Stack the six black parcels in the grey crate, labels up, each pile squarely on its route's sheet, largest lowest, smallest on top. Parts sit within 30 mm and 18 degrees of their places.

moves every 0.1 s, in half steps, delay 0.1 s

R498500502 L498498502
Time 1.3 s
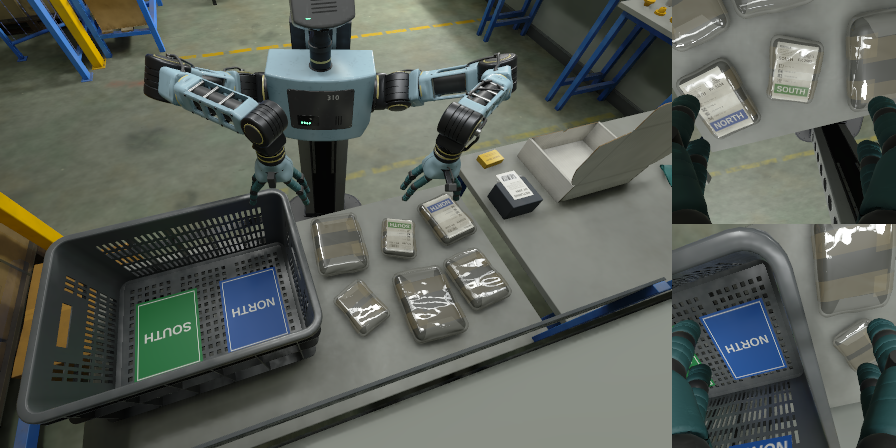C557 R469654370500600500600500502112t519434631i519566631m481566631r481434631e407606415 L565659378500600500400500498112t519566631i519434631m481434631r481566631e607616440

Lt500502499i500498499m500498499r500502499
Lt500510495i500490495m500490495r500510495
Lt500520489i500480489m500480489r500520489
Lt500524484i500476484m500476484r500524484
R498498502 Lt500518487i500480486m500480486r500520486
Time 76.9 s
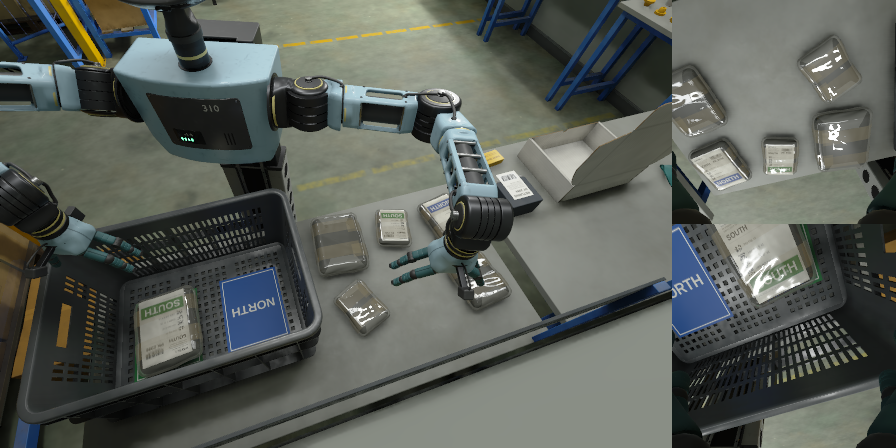C557 R376652324500600501400500507112t519421623i519580623m481579623r481421623e318581372 L557651315498600501400498499112t519589617i519413618m481413618r481589617e556608390

hold
L502500502
hold
hold
hold
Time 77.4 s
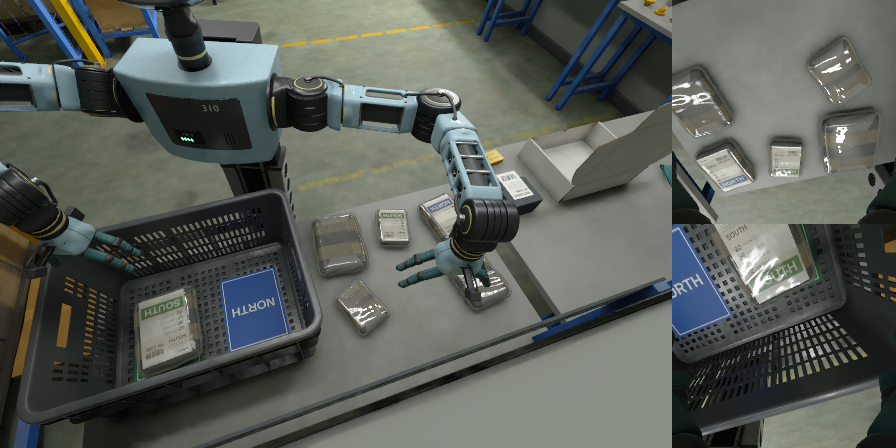C557 R376652324500600501400500507112t519421623i519580623m481579623r481421623e318581372 L560652315499600500400499498112t519589617i519413618m481413618r481589617e556609391

hold
R494500503 L494496501
hold
R494500501
hold
L496498503
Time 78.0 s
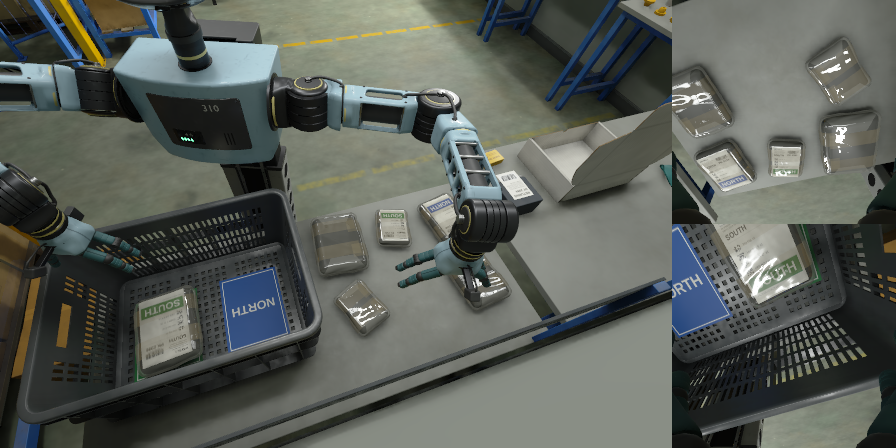C557 R375652324500600501400500507112t519421623i519580623m481579623r481421623e318581373 L560652315499600500400499498112t519589617i519413618m481413618r481589617e556609390

hold
hold
B500501502
B503505511
B507512528
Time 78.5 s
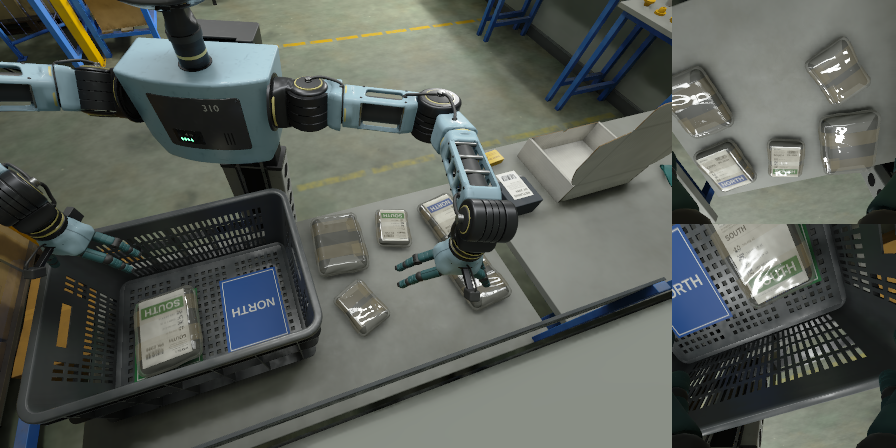C557 R376652324500600501400500507112t519421623i519580623m481579623r481421623e318581372 L559652315499600500400499498112t519589617i519413618m481413618r481589617e556609391

B511520545
L508506499500500500500 B513527559
R510498501 L510506501 B515531567
B516532570
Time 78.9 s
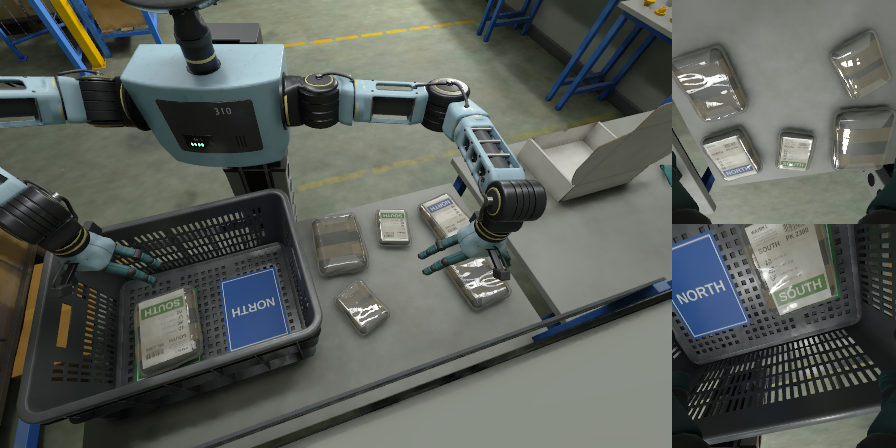C557 R393652314500600501400500496112t519421623i519580623m481579623r481421623e332581356 L577651326500600500401500487112t519589617i519413618m481413618r481589617e566608401

B515530568
B513527560
B510521548
B507514531
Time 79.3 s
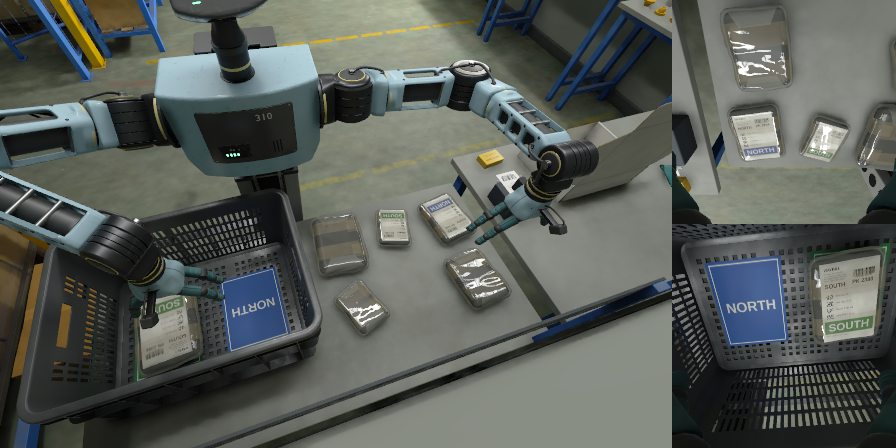C557 R428652303499600501403499476112t519421623i519580623m481579623r481421623e358581332 L606652350500600500405500468112t519589617i519413618m481413618r481589617e579609421

B503506514
hold
hold
hold
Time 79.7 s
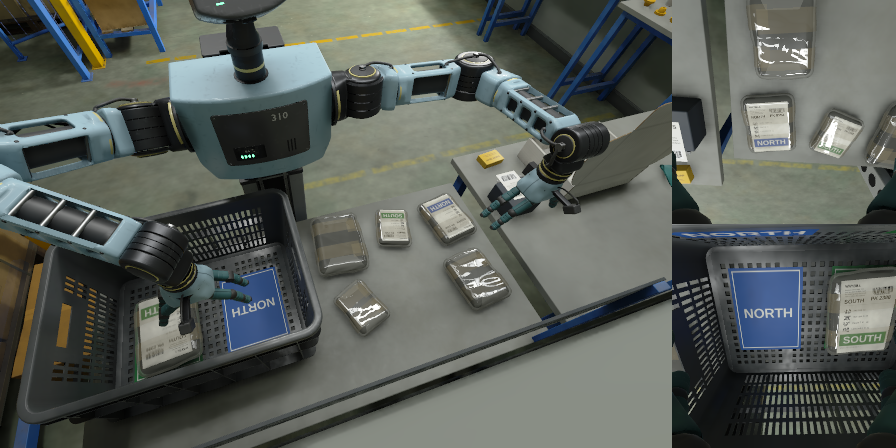C557 R438652301499600501404499471112t519421623i519580623m481579623r481421623e367582326 L613652358500600500407500463112t519589617i519413618m481413618r481589617e583609428

hold
hold
hold
hold
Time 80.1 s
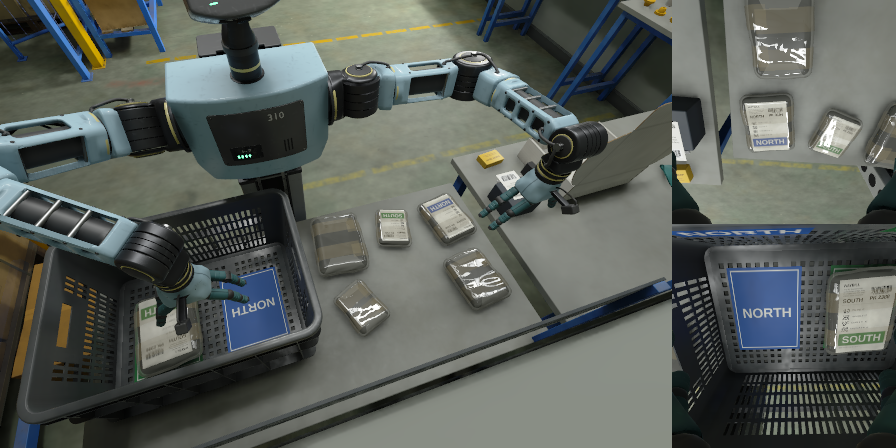C557 R437652301499600501404500471112t519421623i519580623m481579623r481421623e367581326 L613652358500600500407500463112t519589617i519413618m481413618r481589617e583609427

hold
L494510501
L496528503
L498562502500498500500
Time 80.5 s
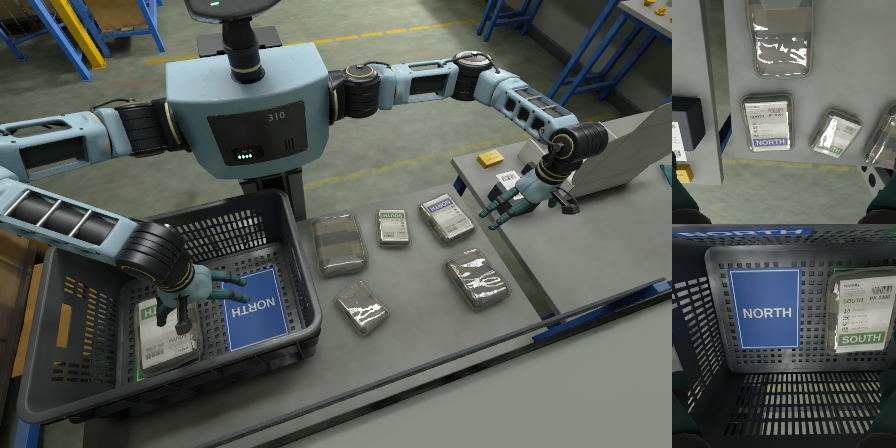C557 R437652301499600501404500471112t519421623i519580623m481579623r481421623e367581326 L613652358500600500407500463112t519589617i519413618m481413618r481589617e583609427

L498592502
L496624503
L494644503500496498500
L494656503
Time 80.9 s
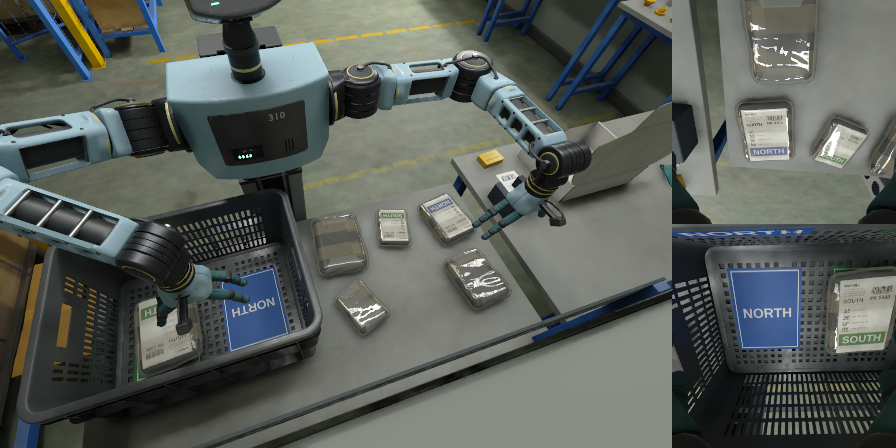C557 R438652301499600501404500471112t519421623i519580623m481579623r481421623e367581326 L613666358500600501408500462112t519589617i519413618m481413618r481589617e583609428

L495660505498496498500
L495660505
L495658505498496500500
L494648503
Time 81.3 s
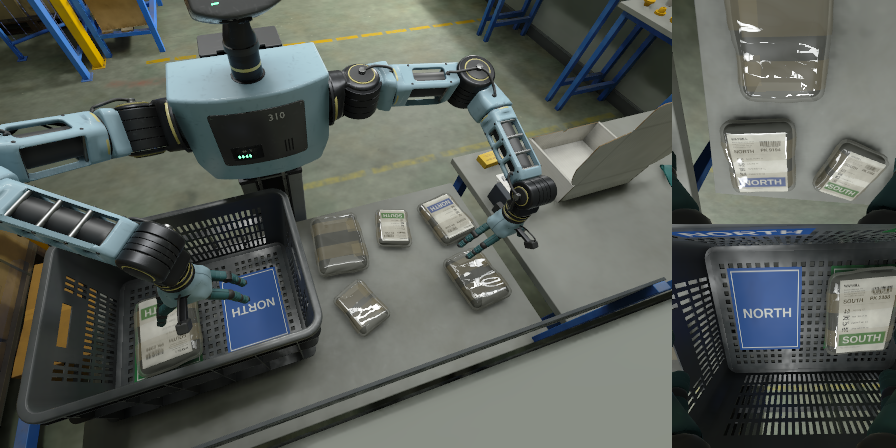C557 R438652301499600501404500471112t519421623i519580623m481579623r481421623e367581326 L612692358500600501408500460112t519589617i519413618m481413618r481589617e583612424

L494632503498498498500
L496600503
L496566503e501516465
L498534500
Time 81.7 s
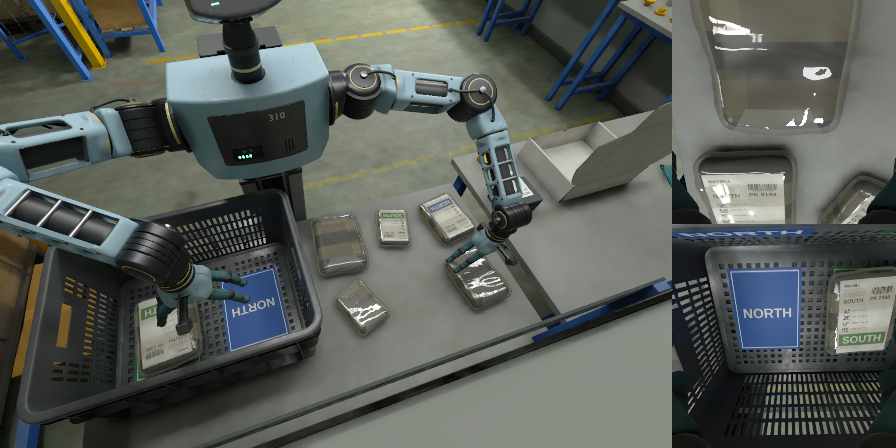C557 R438652301499600501404500471112t519421623i519580623m481579623r481421623e367581326 L612715358500600501409500459112t519589617i519413618m481413618r481589617e584617416

hold
L498502500
hold
hold
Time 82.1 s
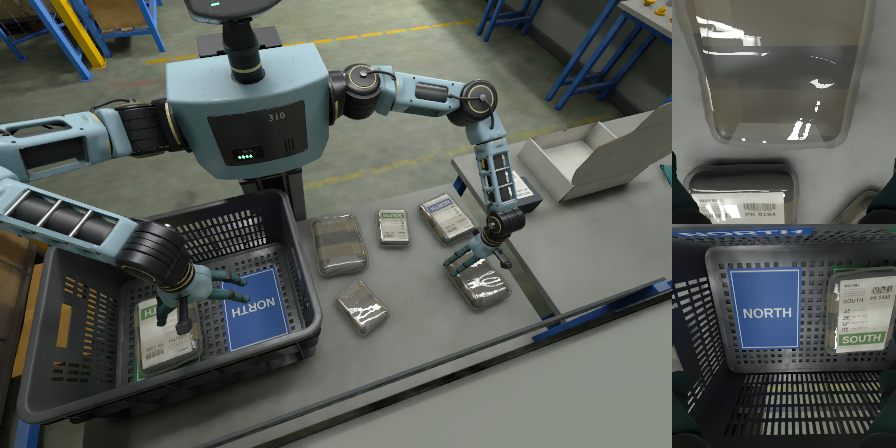C557 R438652301499600501404500471112t519421623i519580623m481579623r481421623e367582326 L612719358500600500409500459112t519589617i519413618m481413618r481589617e584618413

L497510505500498500500
L495526507
L495548507
L495560507
L497556505
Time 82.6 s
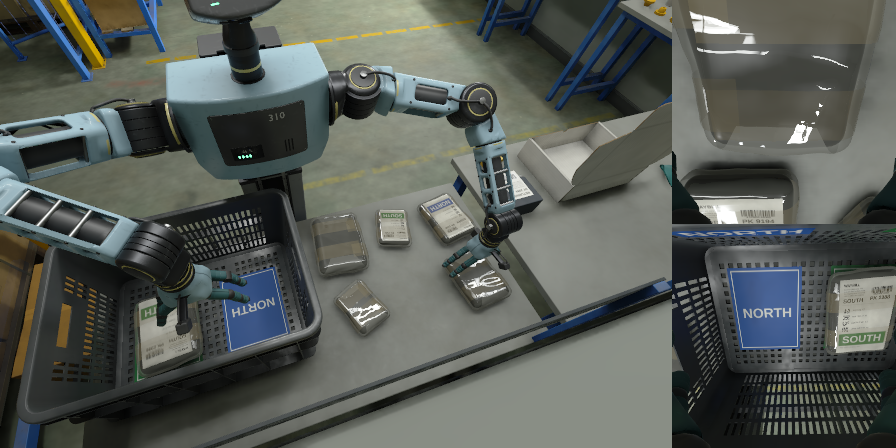C557 R438652301499600501404500471112t519421623i519580623m481579623r481421623e367582326 L611723359500600500409500458112t519589617i519413618m481413618r481589617e584619411

L496542503
L498524502
hold
hold
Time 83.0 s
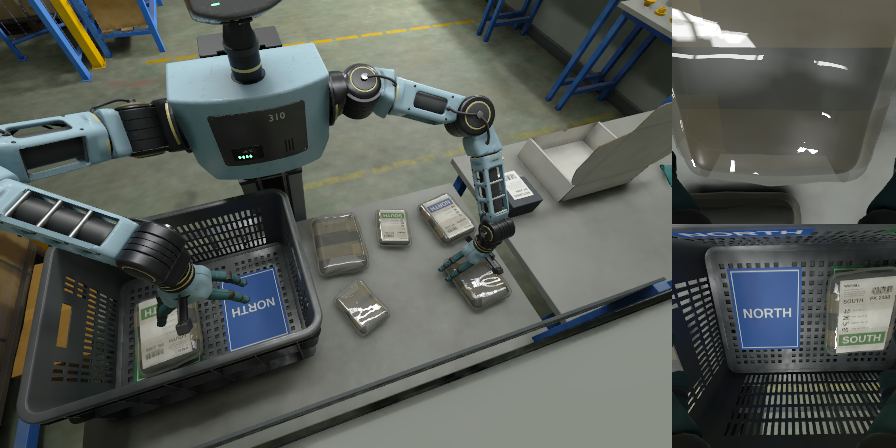C557 R438652301499600501404500471112t519421623i519580623m481579623r481421623e367582326 L611731359500600500409500458112t519589617i519413618m481413618r481589617e583623407

Lt500494504i500507504m500507504r500494504
Lt500488508i500513508m500513508r500488508
Lt500488507r500488507
Lt500491505i500498498m500497498r500490505
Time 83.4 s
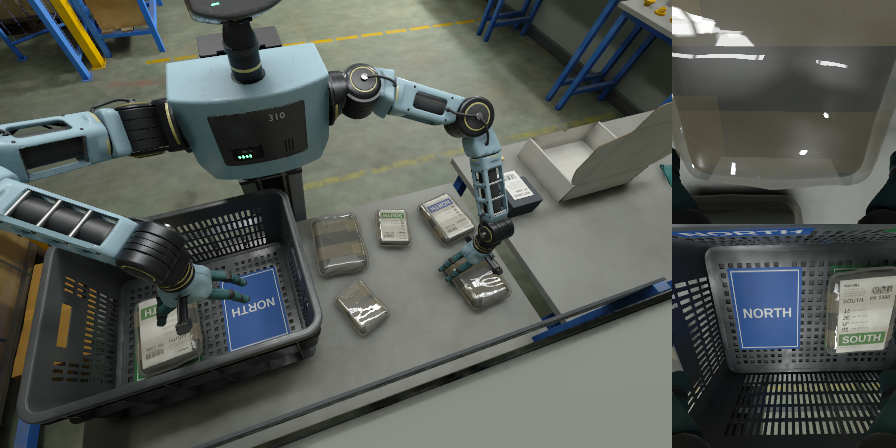C557 R438652301499600501404500471112t519421623i519580623m481579623r481421623e367582326 L611731359500600500409500458112t519585619i519416620m481416620r481586619e583623407

Li500503502m500503502r500503498
Lt500487506i500518508m500519508r500493503
Lt500480508i500536513m500536513r500478509
Lt500472509i500545512m500545512r500465511
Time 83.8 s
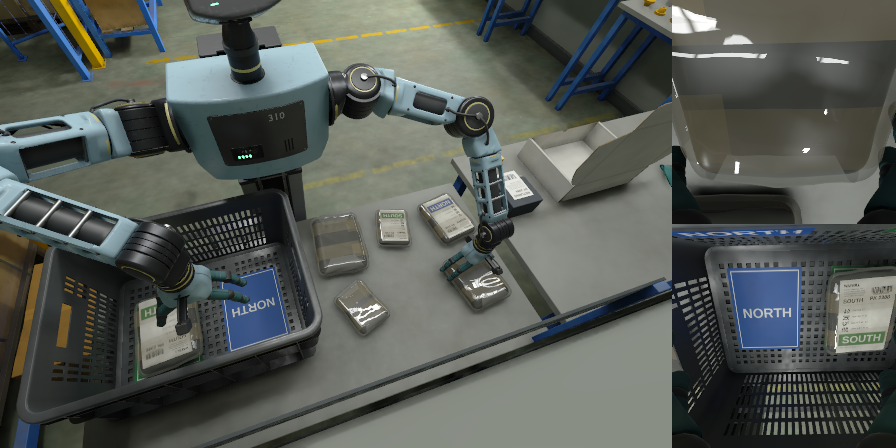C557 R437652301499600501404500471112t519421623i519580623m481579623r481421623e367582326 L611731359500600500409500458112t519577625i519419622m481419622r481579623e583623407

Li500543511m500543511r500467510
L496502501m500542510
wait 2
R504496499503500492500t500490494i500509494m500510494r500490494 L496490501
R510492499505500481500 L496474501
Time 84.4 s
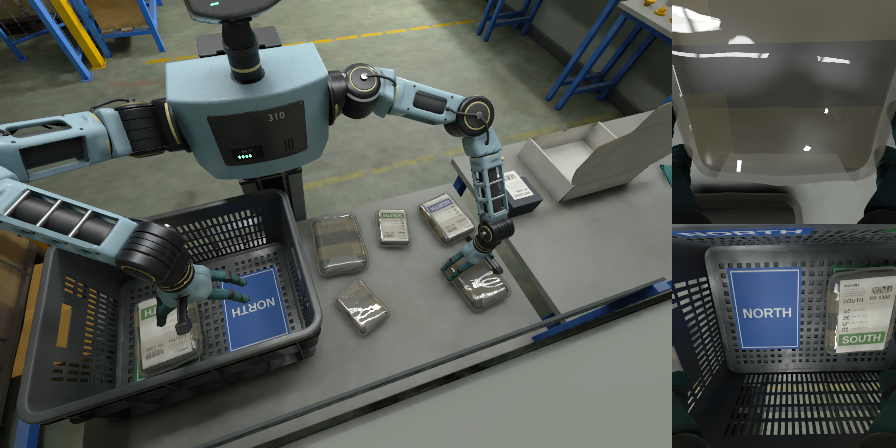C557 R437652301499600501404500471112t519421623i519580623m481579623r481421623e367582326 L611731359501600500409501458112t519576625i519423624m481423624r481577624e583623407

R520486497513500460500 L496442501
R530482496518500441500 L492410499498500502500
R540476494525500418500 L475386495497500506500
R547472491529500403500 L456380490494500515500
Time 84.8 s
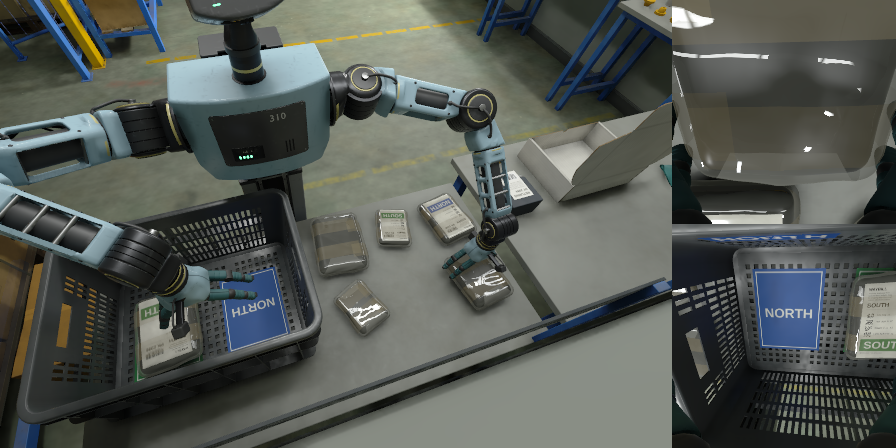C557 R441650300517598506406518471112t519411617i519587618m481587618r481412617e362586327 L611724359500600500409500458112t519576625i519423624m481423624r481577624e584619412

R553470491532502397500e449574525 L430386479491500523500
R557470488532502395500 L407398471486502532500
R559470486531502393500 L386408462485504540500
R559472486531504393500 L373414459482504545500
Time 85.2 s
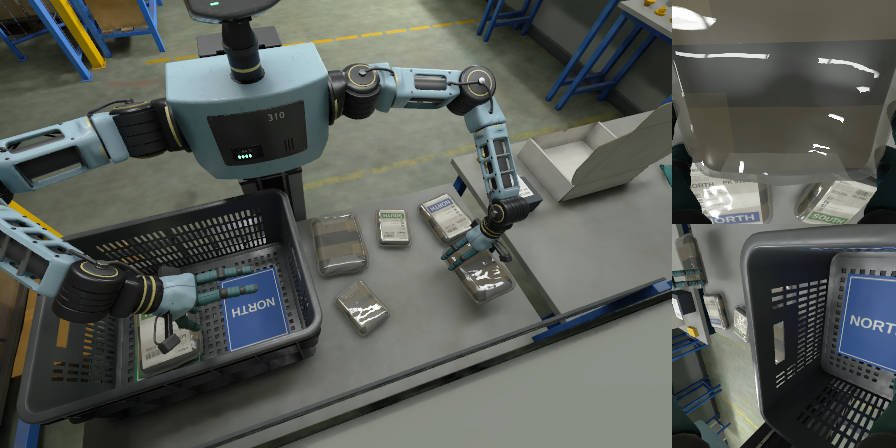C557 R451645300565573522430568479112t519411617i519587618m481588618r481411617e353598331 L601706356489599496410489458112t519576625i519423624m481423624r481577624e584614421

R555476486530504399500 L365418456482504547500
R549480487526506412500 L361418457480504547500
R537486491521504430500 L361420457483504549500
R525490494513504452500 L363420457483504549500
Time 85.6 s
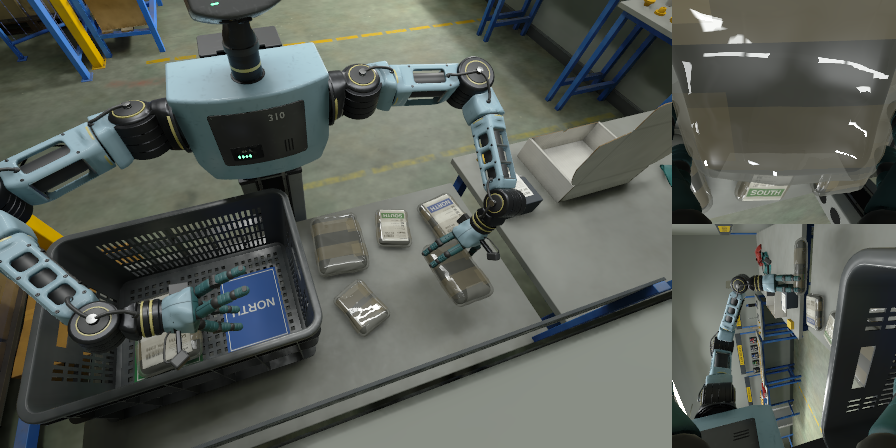C557 R462640298593523530478597494112t519411617i519587618m481588618r481411617e353610330 L580692349466593487415463463112t519576625i519423624m481423624r481577624e583612425

R514494498508502471500 L365422458483504549500
L365424458480502547500
L363424459480502547500
R498498502 L363422459480502547500
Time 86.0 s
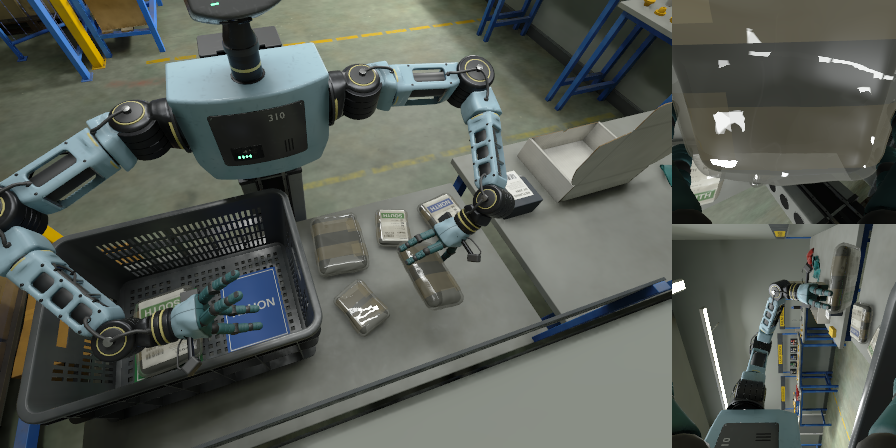C557 R465638296596500529500600500112t519411617i519587618m481588618r481411617e356615327 L558680342442579480427439469112t519576625i519423624m481423624r481577624e583611425

L361422457481504549500
L361422457481504549500
L361422457481504549500
L361422457481504549500e507506449
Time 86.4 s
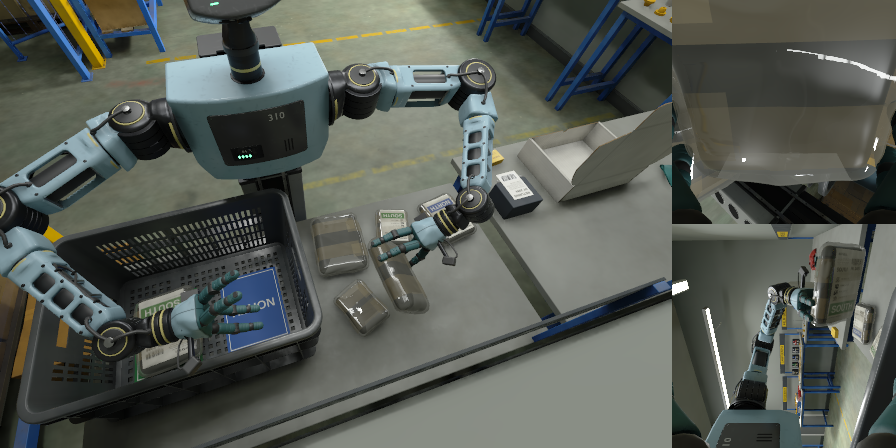C557 R465638297596500529500600500112t519411617i519587618m481588618r481411617e356616327 L535667334424559474445419477112t519576625i519423624m481423624r481577624e584612422

L361422457481502549500e505506437
L361422457480502547500
L363426459482502547500
L367428460482502545500
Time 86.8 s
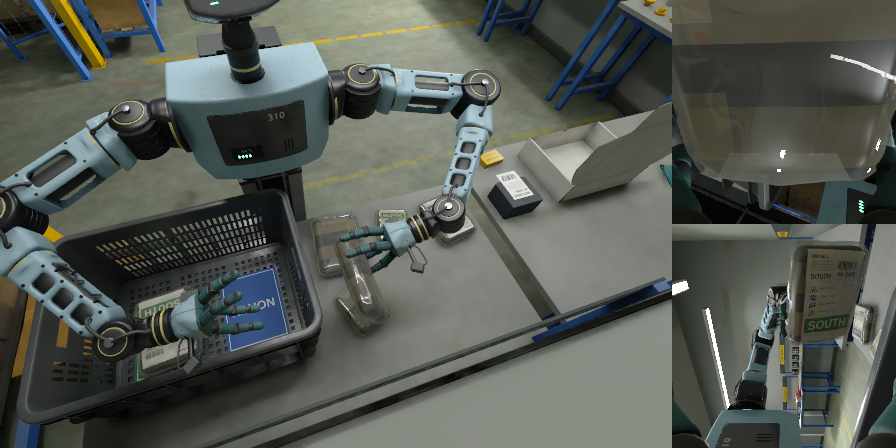C557 R465638296596500529500600500112t519411617i519587618m481588618r481411617e356615327 L512654327410534471469406487112t519576625i519423624m481423624r481577624e584613413

L378434463484502543500
L392440467485502538500
L418454475490500530500
L443468484493500519500
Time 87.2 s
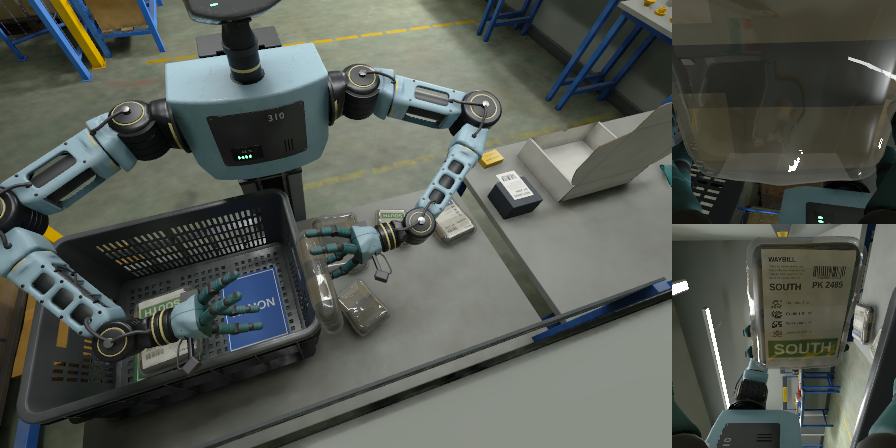C557 R465638296596500529500600500112t519411617i519587618m481588618r481411617e356616327 L491643321405509472491400496112t519576625i519423624m481423624r481577624e583618400

L469482492495498511500
L484490498
hold
hold
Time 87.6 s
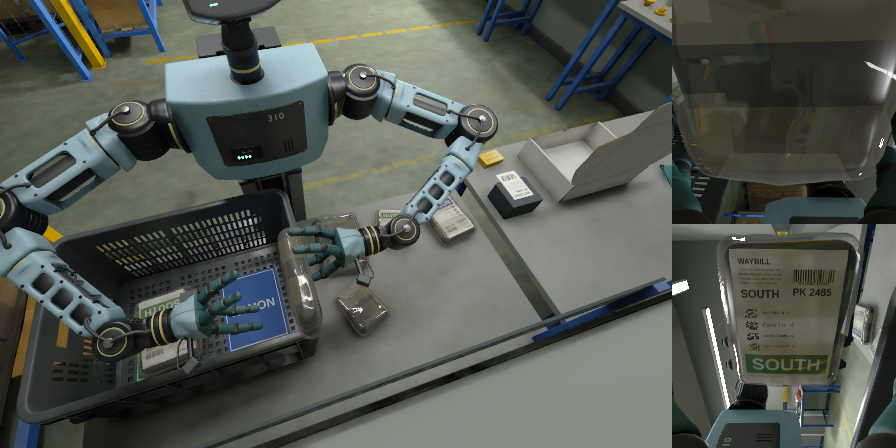C557 R465638296596500529500600500112t519411617i519587618m481588618r481411617e356616327 L484639318404500471500400499112t519576625i519423624m481423624r481577624e581622394

hold
hold
L500498502498500500500t499474508r500467509
R501498504
R503498506
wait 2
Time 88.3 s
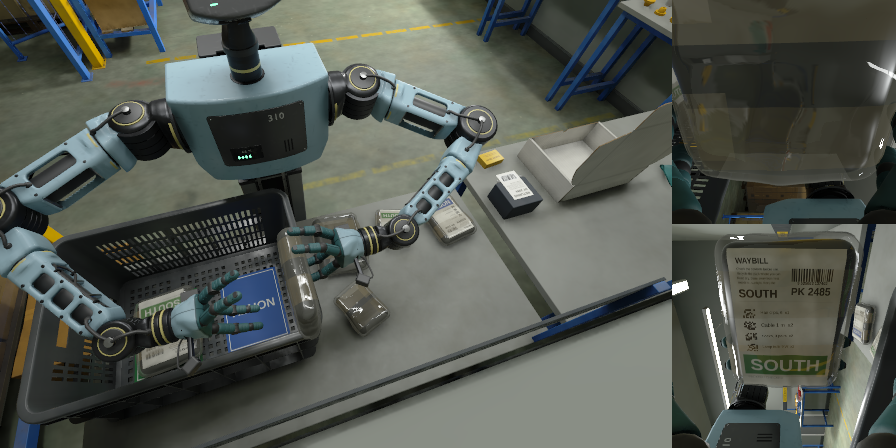C557 R465638296596500529500600500112t519411617i519587618m481588618r481411617e356616327 L484638318404500471501400500112t518576625i519423624m481423624r481577624e581622394

hold
hold
R513498506e507494493
R530500512
R557500520500500502500
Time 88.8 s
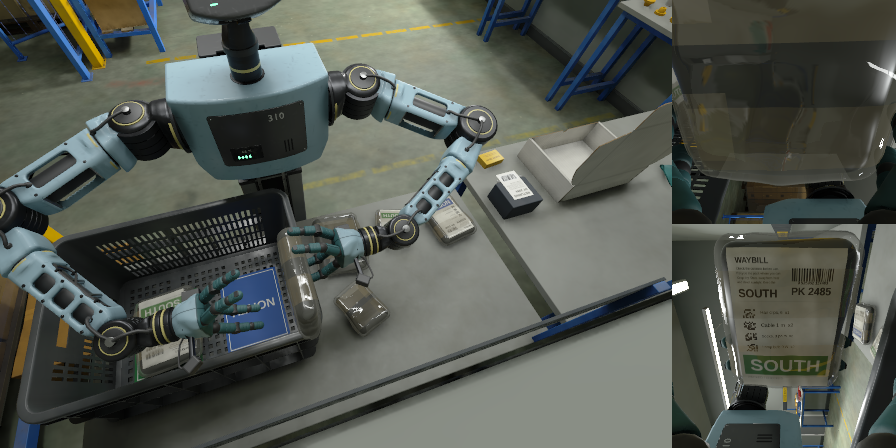C557 R465638297596500529500600500112t519411617i519587618m481588618r481411617e356615327 L484638318404500471501400500112t518576625i519423624m481423624r481577624e581622394

R578502525
R587500528
R583500527
R564498523
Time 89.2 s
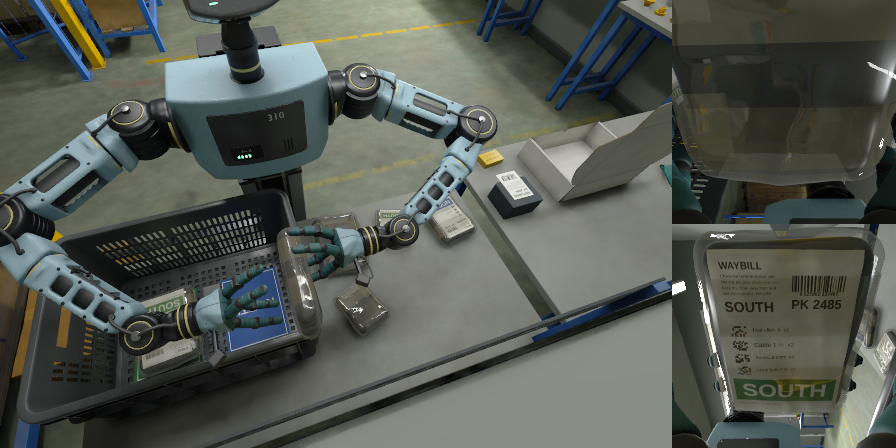C557 R477638300596500529500600500112t519411617i519587618m481588618r481411617e362616323 L484638318404500471501400500112t518576625i519423624m481423624r481577624e581622394

R543498516
R522498511
Re505494495
hold
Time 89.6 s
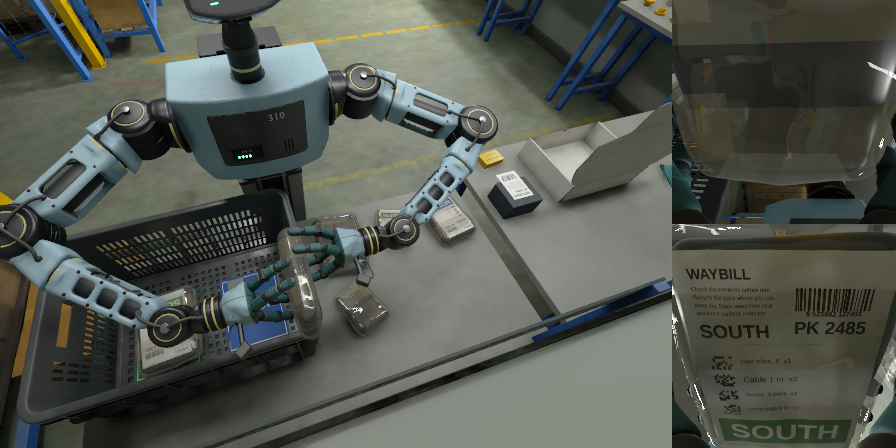C557 R486638302596500529499600500112t519411617i519587618m481588618r481411617e367618320 L484638318404499471501400500112t518576625i519423624m481423624r481577624e581622394

Rt500507504i500493504m500493504r500507504
Rt500513508i500487508m500487508r500513508
Rt500513508m500487508r500513508
R498500502t500511507m500489507r500511507
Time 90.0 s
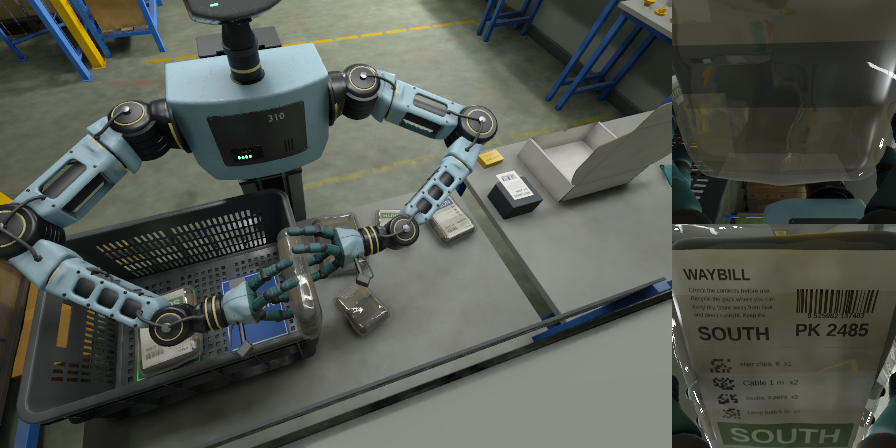C557 R486638303596500529499600500112t519417621i519582621m481582621r481417620e367617319 L484638318404500471501400500112t518576625i519423624m481423624r481577624e581622394

Rt500501500i500497501m500497501r500502501
Rt500509504i500484507m500484507r500514506
Rt500518507i500469511m500470511r500528510
Rt500526509i500459511m500459511r500539511 Lt500474509r500466510
hold
Rm500461510
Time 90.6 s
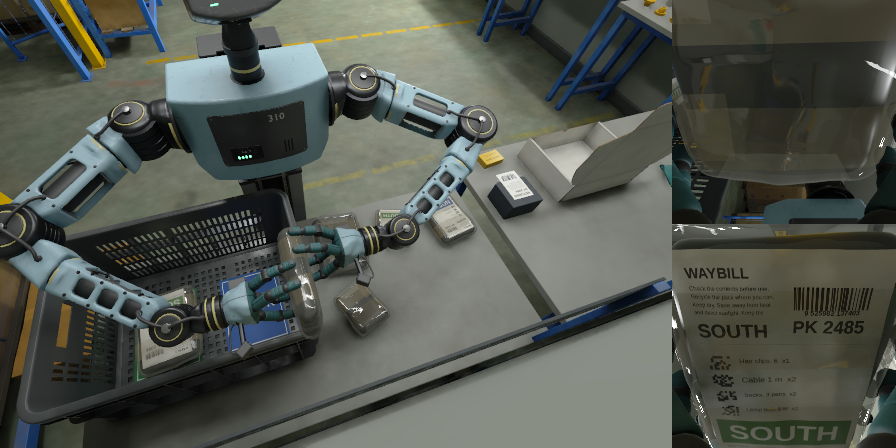C557 R486639302596500529499600500112t519423624i519577624m481577624r481423624e367617319 L484638318404499471501400500112t519576625i519423624m481423624r481577624e581622395

Rr500538510
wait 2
L501500504500502500500t500487506i500521508m500520508r500483507
L503500504t499500500i500501500m500501500r500501500
L507500505t500502498i500498498m500498498r500502498
L511500507t500504497i500496497m500496497r500504497
L519500509t500510494i500490494m500489494r500510494
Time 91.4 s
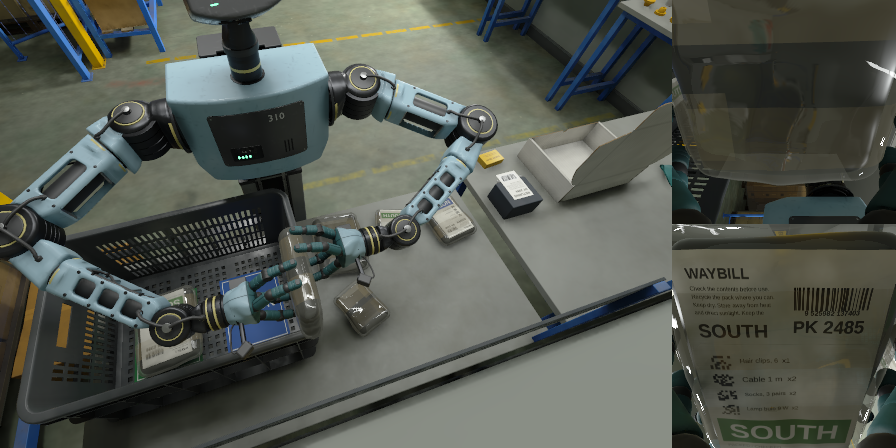C557 R486639303596500529499600500112t519424624i519577624m481577624r481423624e367617319 L485639318404499471501400500112t518579623i519421623m481421623r481579623e581622395

L530498514m500490494
L555500521501500494500
R498498502500500502500 L578502525504500487500m500498498
R488500502499500506500 L595506529510500468500
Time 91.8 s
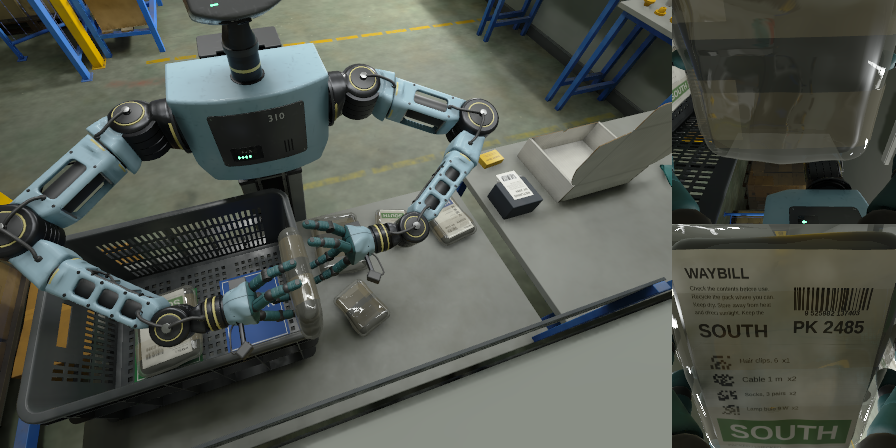C557 R486639303596500529499600500112t519424624i519577624m481577624r481423624e367617319 L489639320404500471500400500112t518588618i519412618m481412618r481588618e582621399

R472502502496500513500 L597510531515502449500
R444506502491500523500 L588516526524502424500
R413508500489500534500 L578522521529502405500
R383514500484500547500e458464530 L571524514533500392500e500446484
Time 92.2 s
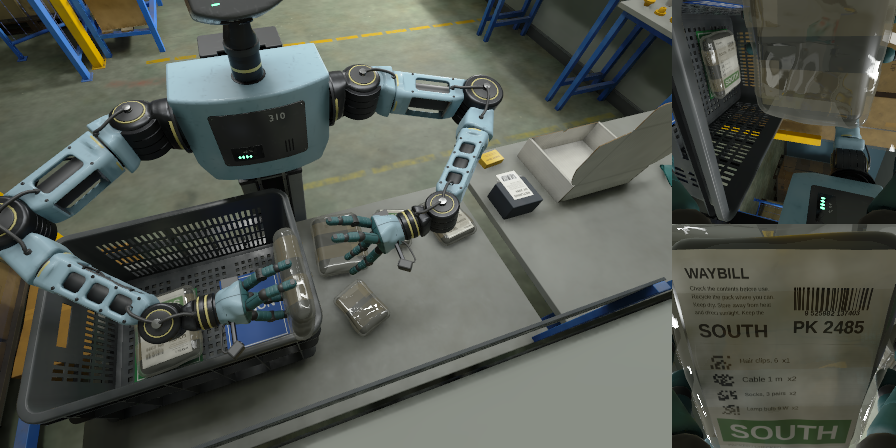C557 R481640303595510529491600497112t519424624i519577624m481577624r481423624e364614321 L506641325408531474471405491112t518588617i519411617m481412618r481589617e584613409

R361516499482500557500e427440569 L568526509533498388500e496444454
R346520499481500565500e426446577 L566526507533498386500e490440429
R338520498479500568500e433462582 L564528507533498386500e483440409
R340522500479498568500e442488577 L560524508529498393500e474440401
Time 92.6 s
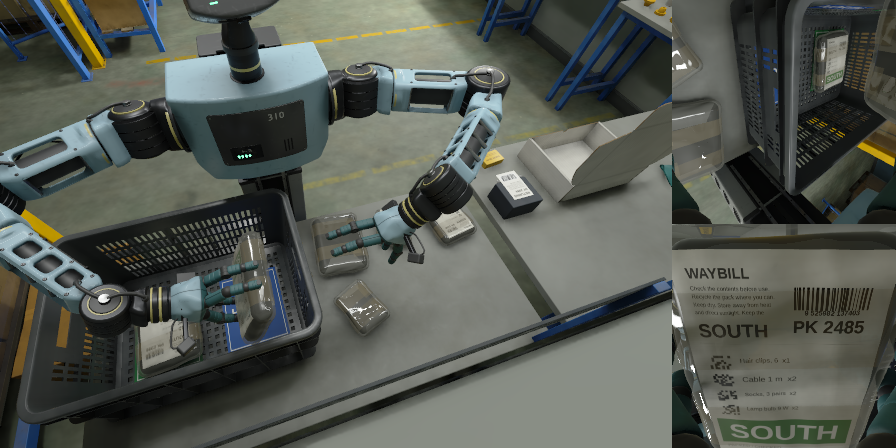C557 R458643302587541526461591488112t519424624i519577624m481577624r481423624e352605331 L518647327444581485422442477112t518588617i519411617m481412618r481589617e584605405

R342522500479498568500 L553522507527498403500
R344522500479498570500 L541516504520498425500
R346524499479500570500i500460510r500536510 L527510504513500448500
R344524500479500570500 L515506504508500471500
